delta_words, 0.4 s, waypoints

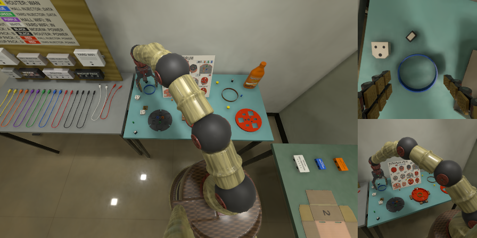R -209 814 665, 1 100 0, 96 -1 27, 98. Base. Camera 855, 0 89 45, 100 0 0

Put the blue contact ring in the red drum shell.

R left 1 down 11 away 6 ccw 8 B500500500
